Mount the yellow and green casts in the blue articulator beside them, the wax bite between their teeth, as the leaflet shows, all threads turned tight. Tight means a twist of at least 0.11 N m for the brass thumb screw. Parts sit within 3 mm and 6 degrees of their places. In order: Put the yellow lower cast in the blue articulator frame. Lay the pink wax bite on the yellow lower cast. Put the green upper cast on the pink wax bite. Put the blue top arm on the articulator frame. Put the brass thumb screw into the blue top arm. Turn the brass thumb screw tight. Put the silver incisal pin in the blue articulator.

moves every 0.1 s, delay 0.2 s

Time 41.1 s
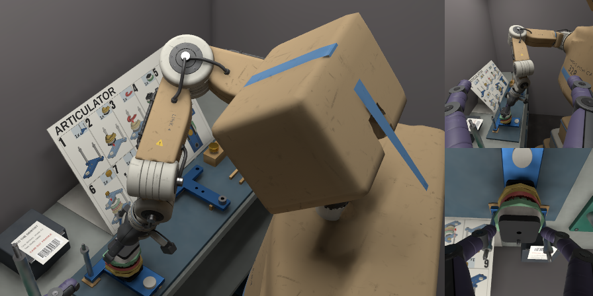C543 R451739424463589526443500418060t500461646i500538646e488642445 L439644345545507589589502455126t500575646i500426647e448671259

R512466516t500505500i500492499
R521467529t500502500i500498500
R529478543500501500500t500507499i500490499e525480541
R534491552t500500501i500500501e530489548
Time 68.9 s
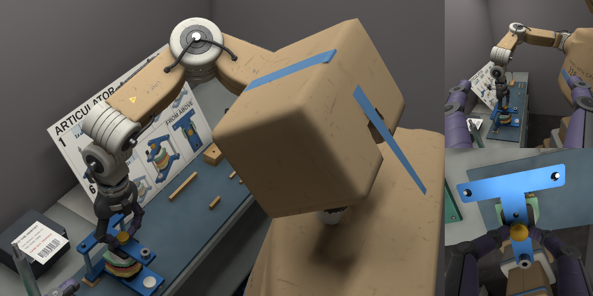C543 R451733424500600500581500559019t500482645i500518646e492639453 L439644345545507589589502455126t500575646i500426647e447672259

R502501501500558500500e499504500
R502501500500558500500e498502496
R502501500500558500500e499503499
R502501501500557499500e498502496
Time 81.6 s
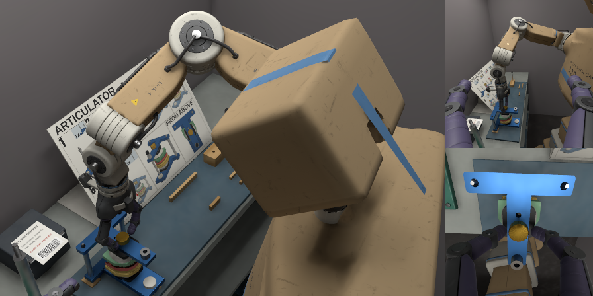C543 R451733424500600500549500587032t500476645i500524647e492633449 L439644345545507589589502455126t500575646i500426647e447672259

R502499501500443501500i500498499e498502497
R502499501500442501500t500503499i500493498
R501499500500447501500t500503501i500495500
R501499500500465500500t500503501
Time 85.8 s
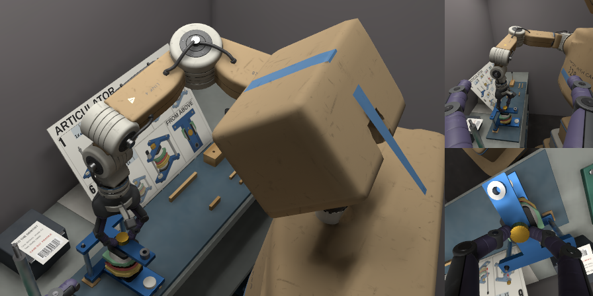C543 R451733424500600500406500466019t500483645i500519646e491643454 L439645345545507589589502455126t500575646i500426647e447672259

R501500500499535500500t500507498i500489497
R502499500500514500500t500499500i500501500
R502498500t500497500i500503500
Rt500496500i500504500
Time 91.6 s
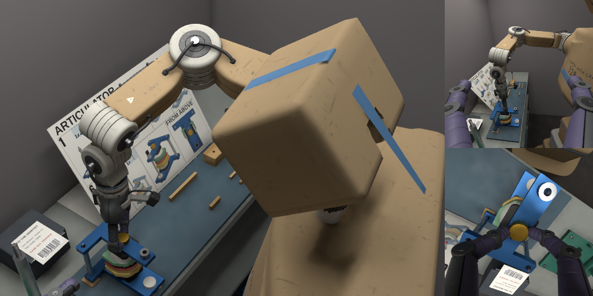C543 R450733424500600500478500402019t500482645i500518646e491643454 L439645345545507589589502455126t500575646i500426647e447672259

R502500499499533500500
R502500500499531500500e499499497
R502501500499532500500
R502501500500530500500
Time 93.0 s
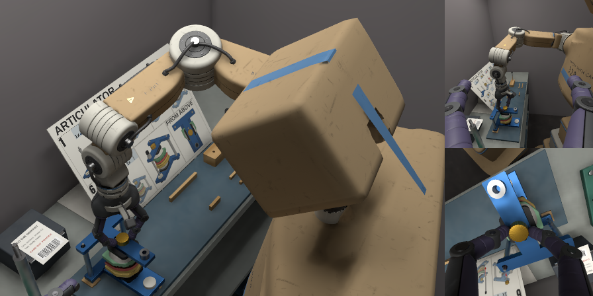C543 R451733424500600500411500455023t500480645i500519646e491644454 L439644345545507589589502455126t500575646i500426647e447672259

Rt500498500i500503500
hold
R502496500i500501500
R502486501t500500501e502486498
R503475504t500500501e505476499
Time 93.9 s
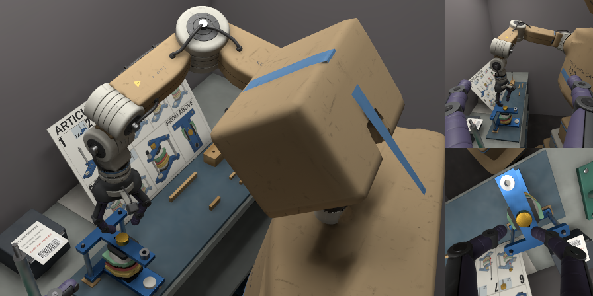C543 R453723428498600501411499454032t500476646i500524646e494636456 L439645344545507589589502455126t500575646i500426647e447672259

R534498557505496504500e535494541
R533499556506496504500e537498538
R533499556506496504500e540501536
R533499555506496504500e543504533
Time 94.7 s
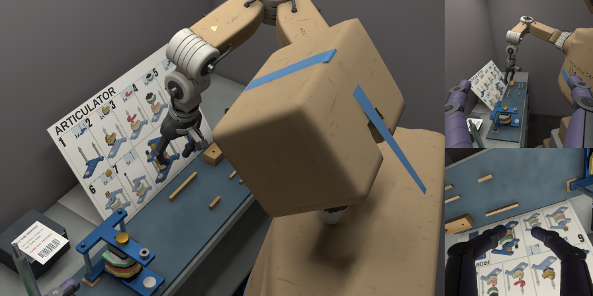C543 R478720473485598516417496444032t500476646i500524646e528630486 L439644345545507589589502455126t500575646i500426647e447672259

R532500556507496503500
R532500556507496504500
R532499555507497504500t500499500
R532499555508497504500t500499500
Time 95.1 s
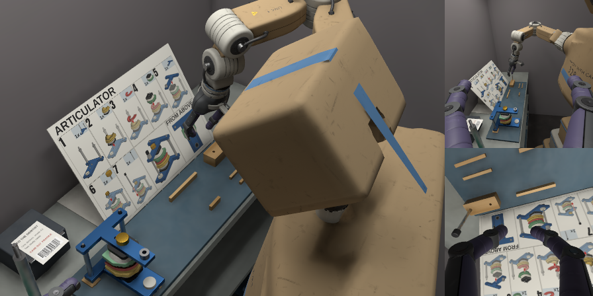C543 R492720496478595523421497439030t500477646i500523647e552638496 L439644345545507589589502455126t500575646i500426647e447672259

R531499553508497503500t500500499
R528500548507497503500t500501500
R520505535505498502500e523517494 Le499499501
R512509520504500501500
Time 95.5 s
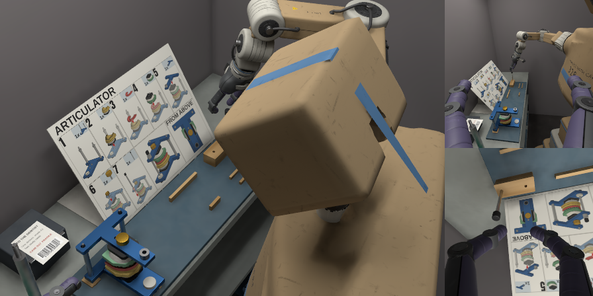C543 R505720519472591530425498434030t500476646i500523647e574654496 L439644345545507589589502455126t500575646i500426647e447672259

R506507509
hold
hold
hold
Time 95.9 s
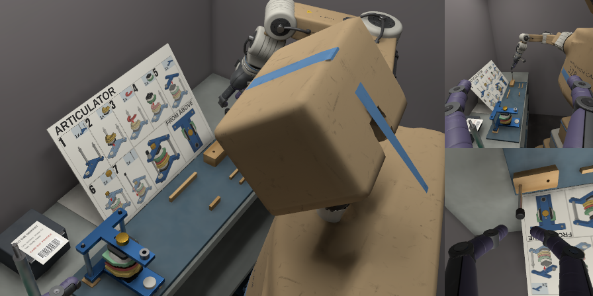C543 R509724527470590533425500434030t500477646i500523647e581659494 L439644345545507589589502455126t500575646i500426647e447672259

hold
hold
R500498498
R499497497
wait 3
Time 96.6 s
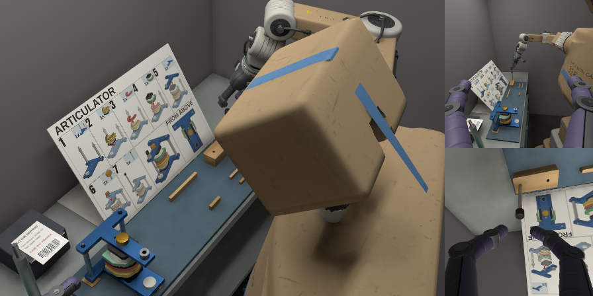C543 R509724526470589534425500434030t500477646i500523647e581659494 L439644345545507589589502455126t500575646i500426647e447672259

R500507501
R498516503500499500500t500501500i500499500
R498519503
R498519503i500497499
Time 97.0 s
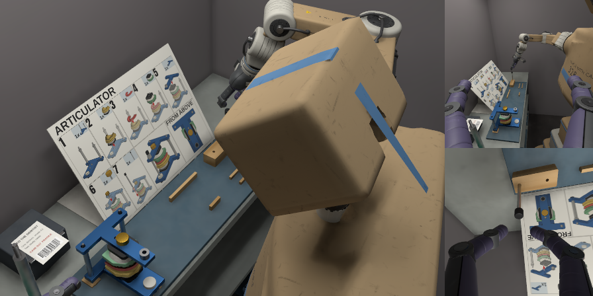C543 R508725526470589533425500434030t500477646i500523647e581659494 L439644345545507589589502455126t500575646i500426647e447672259

R498516502t500501500i500498500
R498513501t500505500i500494500
R500506500
R501501499t500505500i500494500
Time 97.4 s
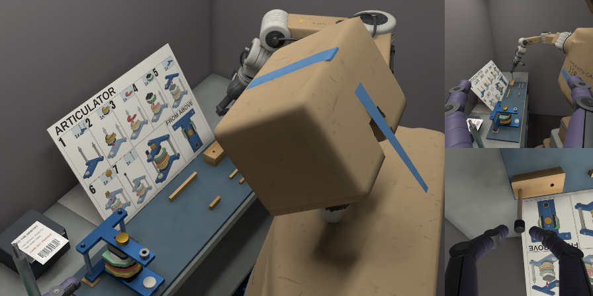C543 R507733528470590533426500433027t500478646i500521647e579659495 L439644345545507589589502455126t500575646i500426647e447672259

Rt500505500i500494500
Rt500505500i500494500
Rt500505500i500494500
Rt500505498i500491496
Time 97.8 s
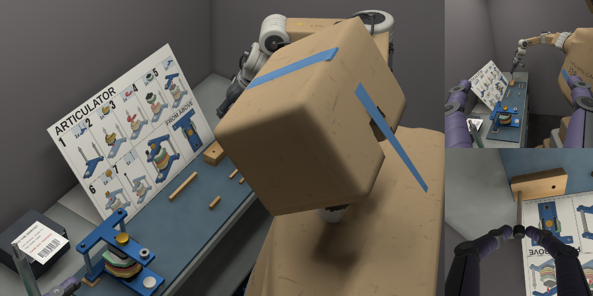C543 R507735528470589533426500433015t500484646i500515647e579659495 L439644345545507589589502455126t500575646i500426647e447672259

Rt500515492i500476487
Rt500524486i500464477
Rt500527485i500463476
Ri500463476
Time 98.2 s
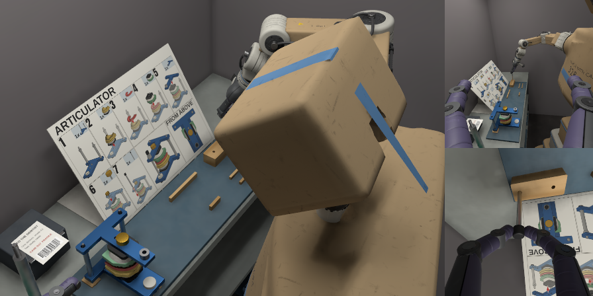C543 R507735528470589533426500433010t500486646i500513647e579659495 L439644345545507589589502455126t500575646i500426647e447672259

R500496499
R501487499
R500476496501499500500
R496470484501495500500
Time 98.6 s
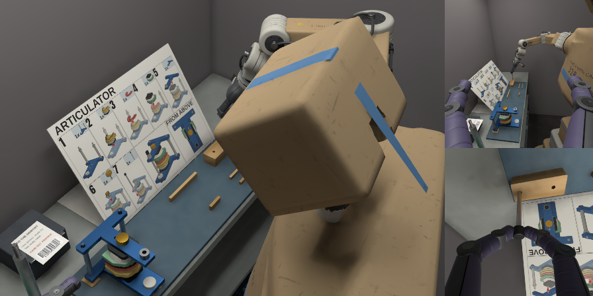C543 R507735528470589533426500433009t500487645i500512646e579659495 L439644345545507589589502455126t500575646i500426647e447672259

R490471471500491500500
R485476457500488500500
R482481448500485500500
R481483442500483499500
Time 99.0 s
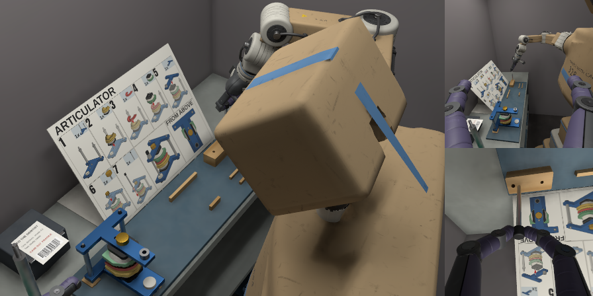C543 R505725522467589532430500428009t500487645i500512646e580658495 L439644345545507589589502455126t500575646i500426647e447672259

R481484443499483499500
R480484442499482500500
R481485443499482500500
R480485442499482500500e463476501
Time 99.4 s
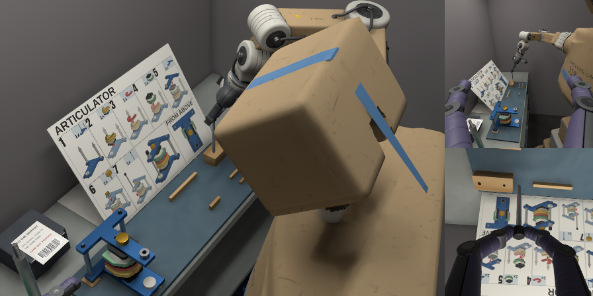C543 R496718500462589524448501415009t500487645i500512646e573653496 L439644345545507589589502455126t500575646i500426647e447672259

R480485443499483499500e459471499
R481484442499483499500e456467494
R481484441499482500500e456466489
R481484442500482500500e455467485
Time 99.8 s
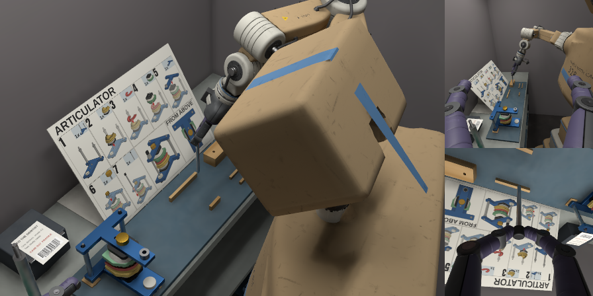C543 R487712477457589514470501404009t500487645i500512646e559644497 L439644345545507589589502455126t500575646i500426647e447672259

R480484442499482500500e455471481
R480485442499482500500e456475477
R481485443499483500500e458478475
R481484442499483500500e460480472
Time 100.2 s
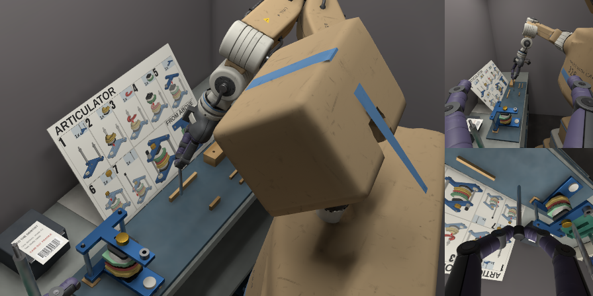C543 R479706453456589504495501400009t500487645i500512646e540630491 L439644345545507589589502455126t500575646i500426647e447672259

R481484444499483500500e463487472
R482485447499483500500
R484489454499486500500
R490498469499490500500
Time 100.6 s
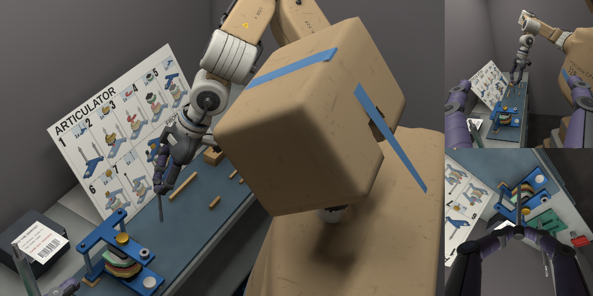C543 R470700429457590493519501402009t500487645i500512646e523621480 L439644345545507589589502455126t500575646i500426647e447672259

R496507484
R500507496499498501500
hold
hold
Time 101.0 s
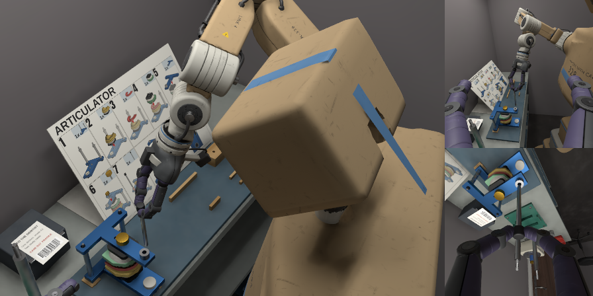C543 R464699415459590486533501406009t500487645i500512646e513620472 L439645344545507589589502455126t500575646i500426647e447672259

hold
R501499500
hold
hold
R499500501499500500500
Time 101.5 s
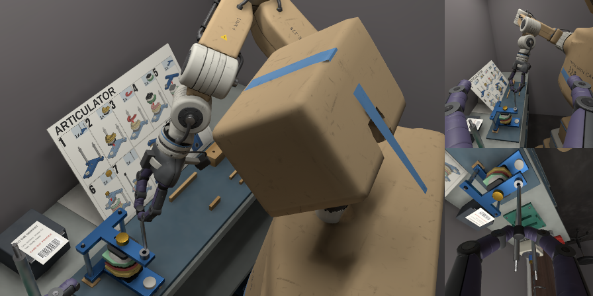C543 R464700415458590485534500406009t500487645i500512646e513621472 L439644345545507589589502455126t500575646i500426647e447672259

R498501501
R499501501499500500500
R501501501
R502502501
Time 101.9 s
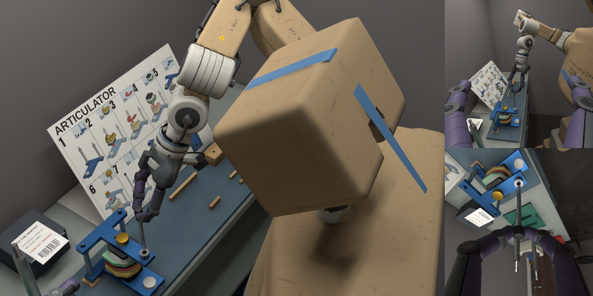C543 R463701415459590484534499406009t500487645i500512646e513622473 L439644345545507589589502455126t500575646i500426647e447672259

R502503501
R502503500
R502503500
R501504501
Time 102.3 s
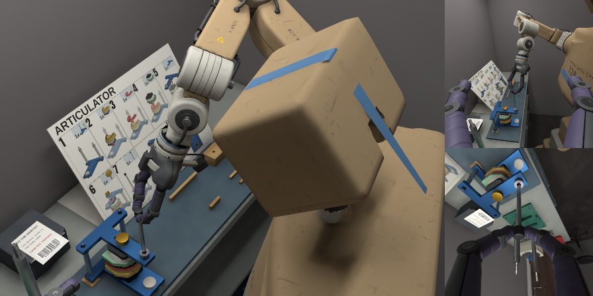C543 R463702415458590484534499406009t500487645i500512646e512623473 L439644345545507589589502455126t500575646i500426647e447672259

R501503501
hold
hold
hold
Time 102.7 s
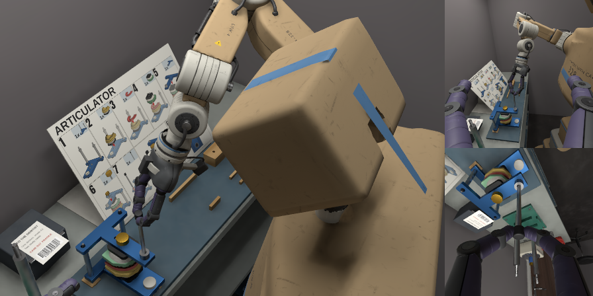C543 R463704415458590484534499406009t500487645i500512646e512625473 L439644345545507589589502455126t500575646i500426647e447672259

hold
hold
R502499502
R503499502
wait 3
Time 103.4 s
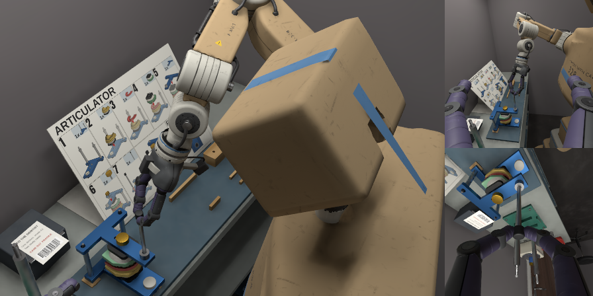C543 R464704415458590484534499406009t500487645i500512646e512625473 L439644345545507589589502455126t500575646i500426647e447672259

hold
R501503500
R500509500
R500517500499500500500
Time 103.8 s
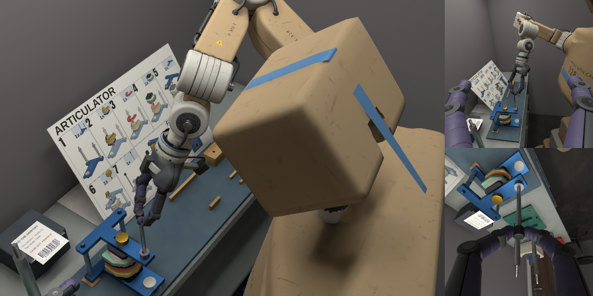C543 R464704415458590484534499406009t500487645i500512646e512625474 L439644345545507589589502455126t500575646i500426647e447672259

R501524500
R502529501
R503533501500500500500e490523500
R503533501
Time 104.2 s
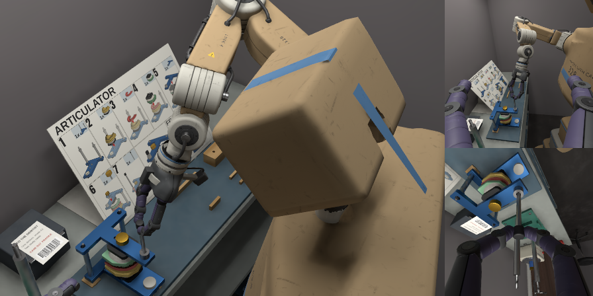C543 R463713415459590483534498406009t500487645i500512646e509630474 L439644345545507589589502455126t500575646i500426647e447672259

R503530500
R502524501
R502516501
R502507501
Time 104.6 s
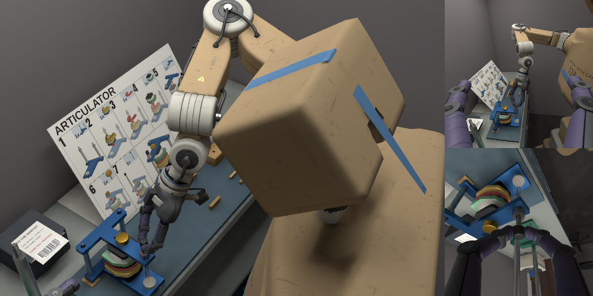C543 R464727415459590484534498406009t500487645i500512646e505640474 L439644345545507589589502455126t500575646i500426647e447672259

hold
R502500501
hold
Rt500520490i500470483
Rt500507497i500489496
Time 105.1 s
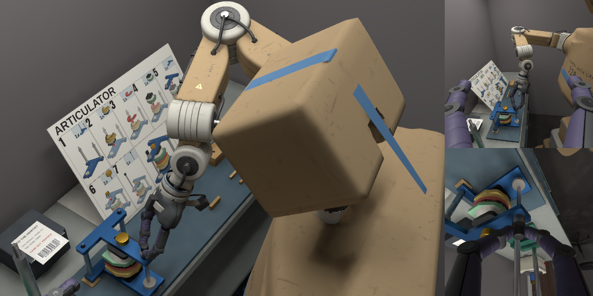C543 R464730415459590483534498406009t500487645i500512646e505644475 L439644345545507589589502455126t500575646i500426647e447672259

Rt500499500i500501500
Rt500497500i500503500
Rt500495500i500504500
R501499500t500492500i500508500
hold
Rt500497501i500504500
hold
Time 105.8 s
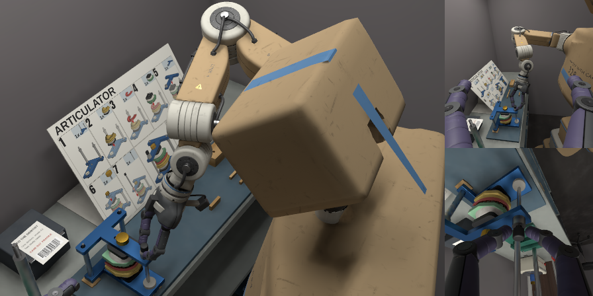C543 R464730416459590483534498406019t500481645i500517647e505644475 L439644345545507589589502455126t500575646i500426647e447672259

R502497500t500498500i500502500
R504487501t500498500
R507476504t500495500i500505500
R510470510500500499500
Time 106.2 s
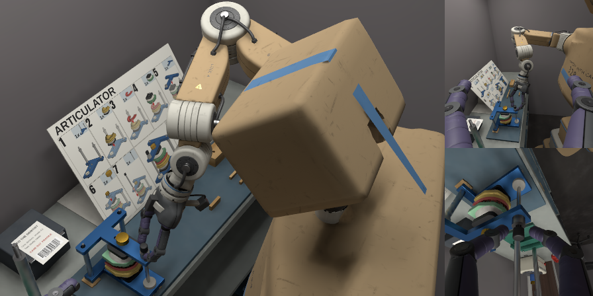C543 R464730415459590483534498406027t500478646i500522647e505644474 L439644345545507589589502455126t500575646i500426647e447672259

R512472517t500495500i500505500
R514478526501500498500e528484518
R515484532501500497500t500495500i500505500
R515487535501500496500
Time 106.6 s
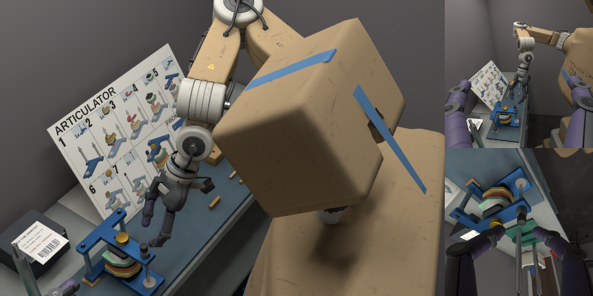C543 R467719419459590483534498406037t500473646i500526647e511636478 L439644344545507589589502455126t500575646i500426647e447672259

R516488536502500496500t500495500i500505500
R515489535502500497500
R514489532501500497500t500497500i500504500
R511491525501500498500t500498500
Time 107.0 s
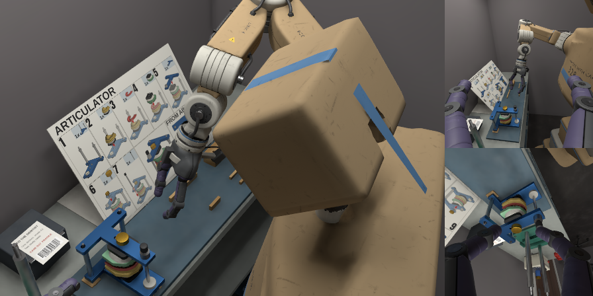C543 R473714433463592485534498406047t500468646i500531647e526633487 L439644345545507589589502455126t500575646i500426647e447672259

R508493518501501498500
R505496509
R502498503
hold
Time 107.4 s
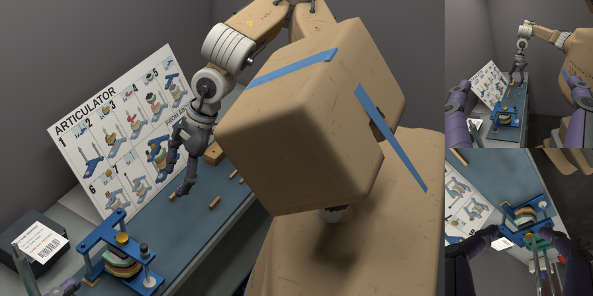C543 R478710444466593486534498406053t500465646i500535647e538635492 L439644345545507589589502455126t500575646i500426647e447672259

hold
hold
hold
hold
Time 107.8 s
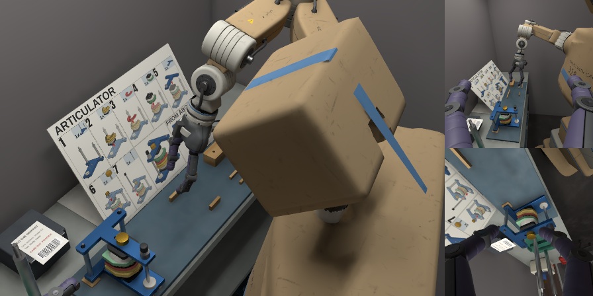C543 R478710445467593486534498406053t500465646i500535647e538635492 L439644345545507589589502455126t500575646i500426647e447672259

hold
hold
hold
hold
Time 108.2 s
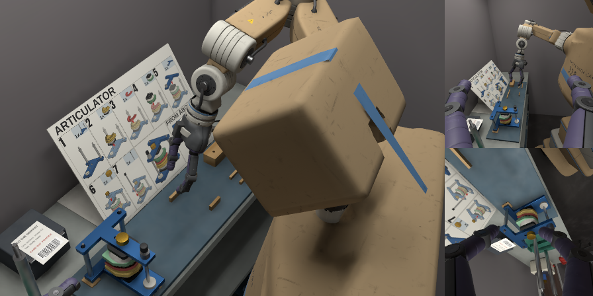C543 R478710445467593486534498406053t500465646i500535647e538635492 L439644345545507589589502455126t500575646i500426647e447672259

hold
hold
hold
hold
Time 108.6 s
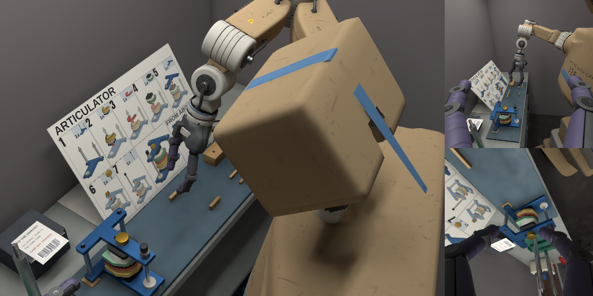C543 R478710445467593486534498406053t500465646i500535647e538635492 L439644345545507589589502455126t500575646i500426647e447672259

done
